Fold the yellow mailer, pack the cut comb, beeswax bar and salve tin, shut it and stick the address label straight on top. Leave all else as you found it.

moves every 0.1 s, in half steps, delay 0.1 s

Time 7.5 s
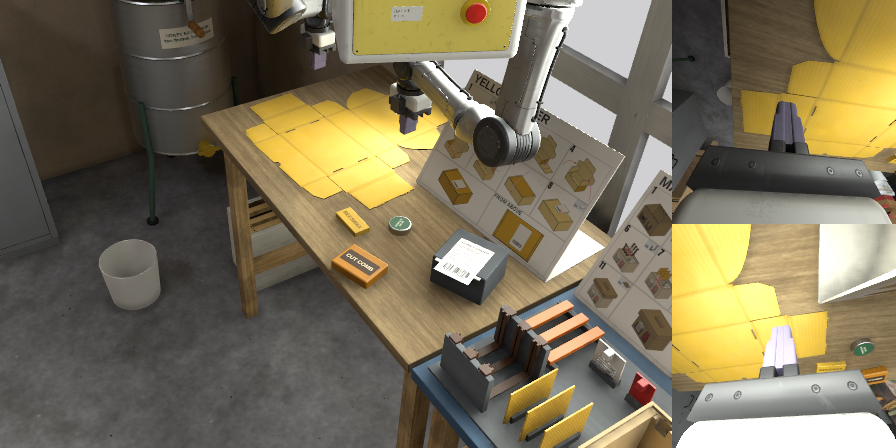C541 R541743616500600500557500418000e581703545 L485743696500600500557500418000e465667623

R500540500e500540500 L500540500e500540500
R500540500e500540500 L500540500e500540500
R500538500e500540500 L500538500e498540500
R500540500e500540500 L500540500e500540500
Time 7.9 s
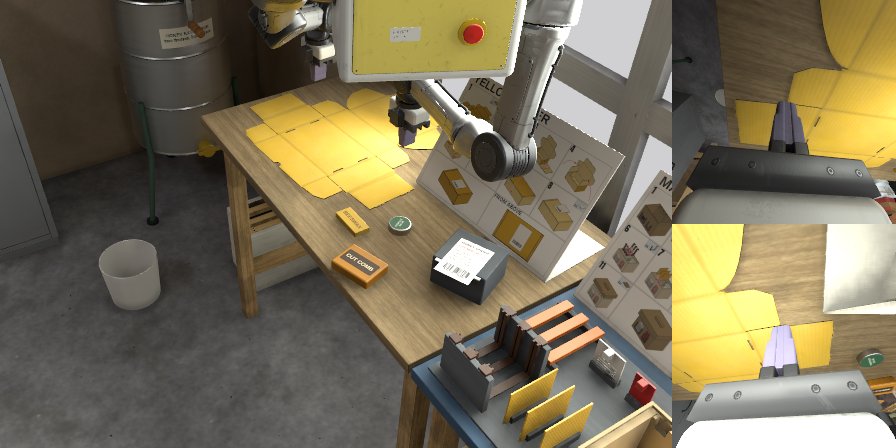C541 R541752616500600500557500418000e581712545 L485752696500600500557500418000e465676623

R500538500e500540500 L500538500e498540500
R500538500e500540500 L500538500e498540500
R500534500e500540500 L500534500e496540501
R500526500e498540500 L500526500e490540500
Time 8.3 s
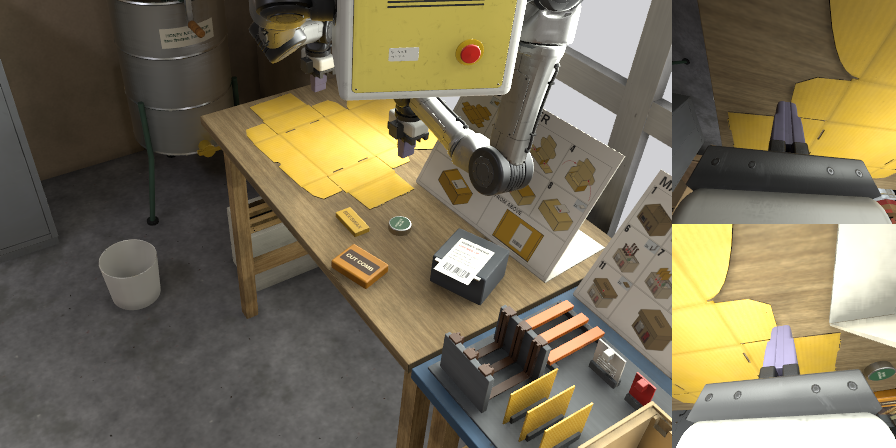C541 R541760616500600500557500418000e581718545 L485760696500600500557500418000e465683623

R500514500e498526500 L500516500e492526499
L500506500
R500502500
hold
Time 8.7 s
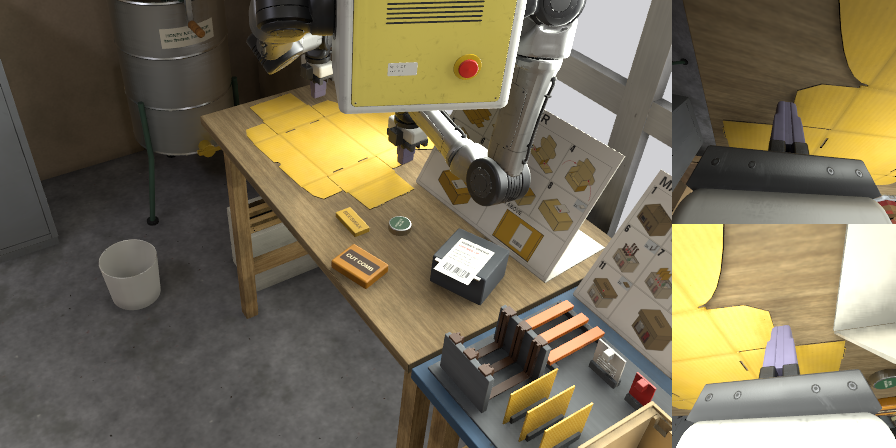C541 R541763616500600500557500418000e581724545 L485763696500600500557500418000e463688623

hold
hold
R502512500 L496512499
R504524499 L493522497500498500500
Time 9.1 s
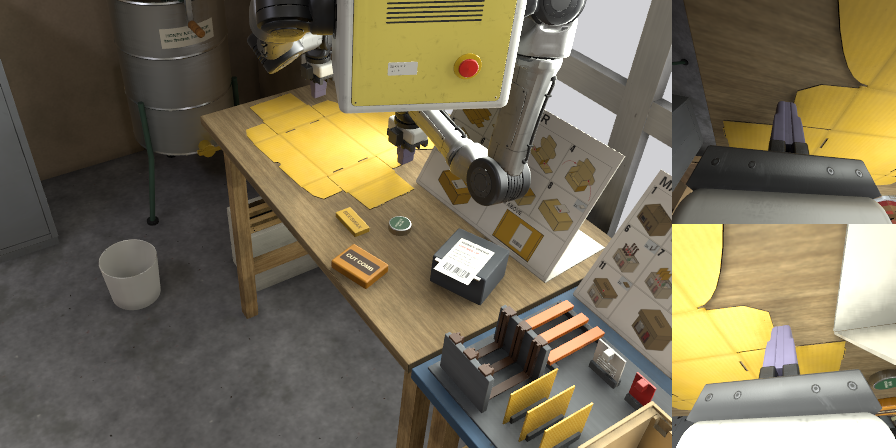C541 R541763616500600500557500418000e581724545 L485763696500600500557500418000e463688623

R502524498500498500500 L495524497
R500520498 L498520498
R500516500 L498516500
R500512502 L500512502
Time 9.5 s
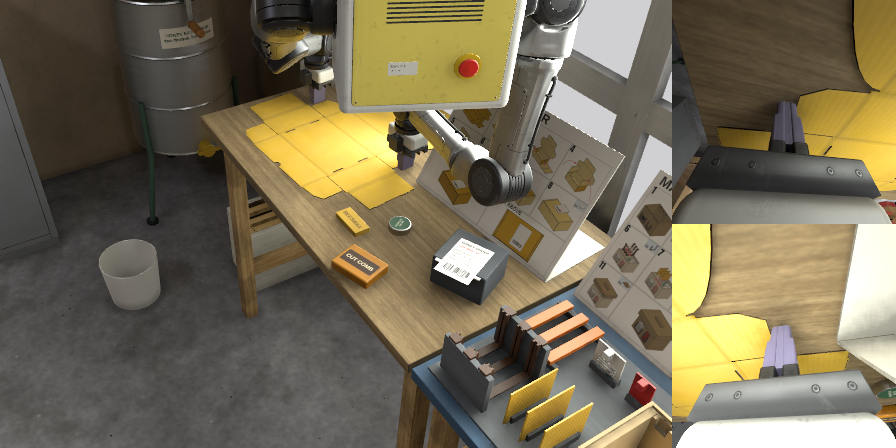C541 R541768616500600500558500419000e581724545 L484768695500600500558500419000e467688623

R500510500
L500510500
R500510500500500500500
hold
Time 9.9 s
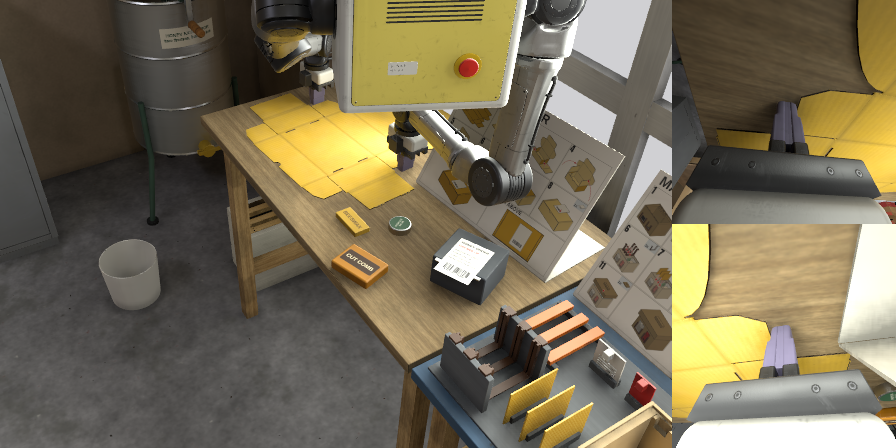C541 R541768616500600500558500419000e581723545 L484768695500600499558499419000e467688623

hold
R497506505 L504506497
R495504509 L507504493
R494502511 L509502491
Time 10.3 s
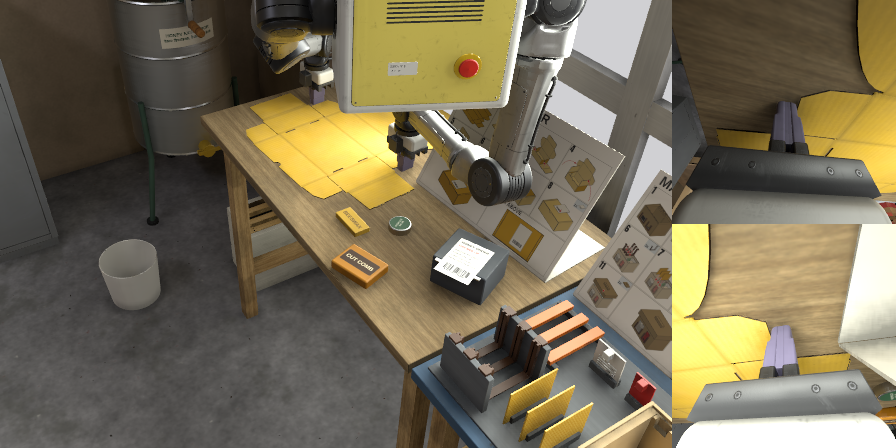C541 R541768616500600499558499419000e581724545 L485768695500600500558500419000e466689623

R493502509
R495502507
R495500507 L501500496
R495496507 L501496496
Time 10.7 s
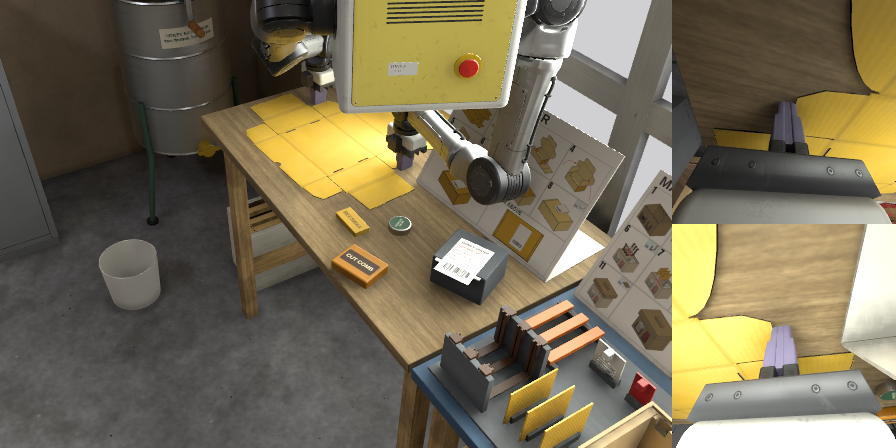C541 R541768617501600499558499419000e580724546 L485768694500600500558500419000e465690622

R495490507 L501492496
R495484507 L503488495
R495480507 L505484495
R493476509 L507480493
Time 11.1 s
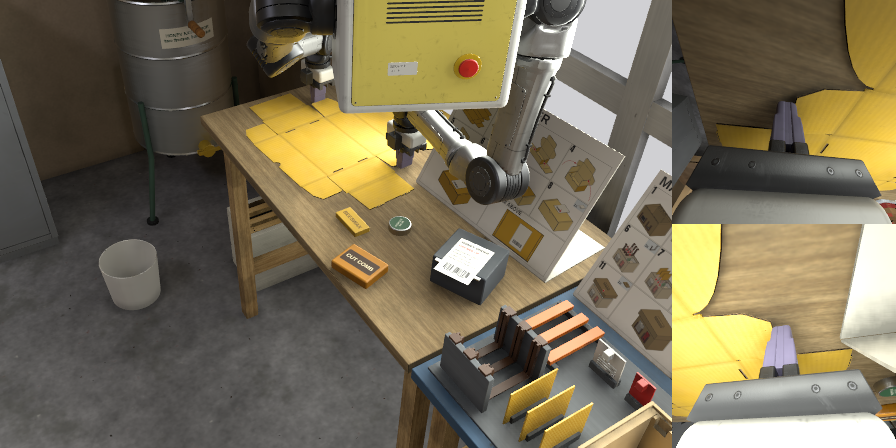C541 R541766617501600499558499419000e580724546 L485766694500600500558501419000e463690622

R494474511 L507478491
R490472514 L508476489
R488472516 L512476484
R487472518 L513476482
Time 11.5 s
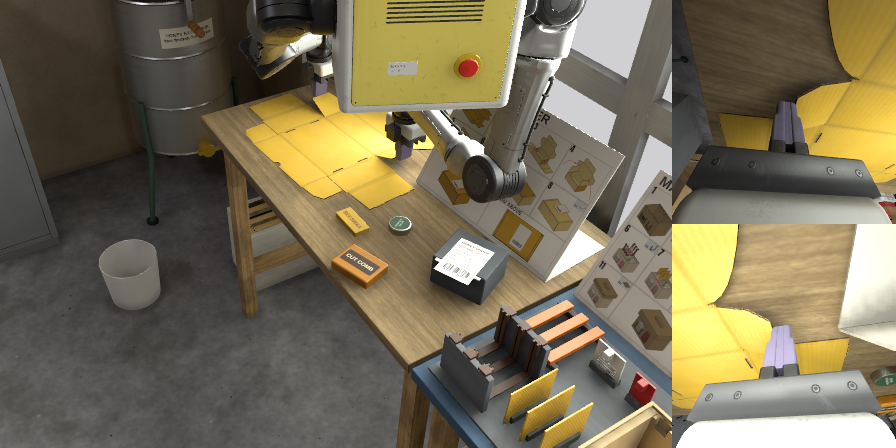C541 R539760619501600499558499419000e578724548 L486760693499600500558501419000e457691620

R485474521 L515480479
R483478523 L515482477
R484482525 L516486475
R482486525 L518488475
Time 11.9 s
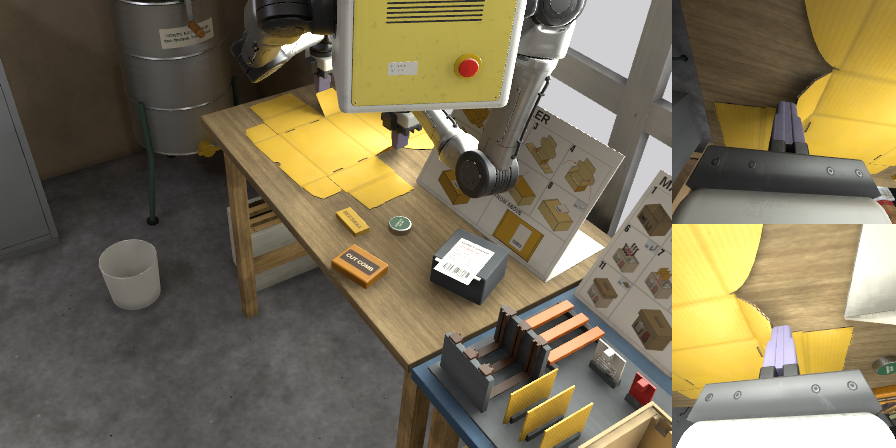C541 R537755622501600499558499419000e576723551 L489755690499600500558501419000e454692618

R485490523 L516492475
R498492502e503500506 L507496491
R513496482e516502485 L492502511
R525508464e527502463 L477510532
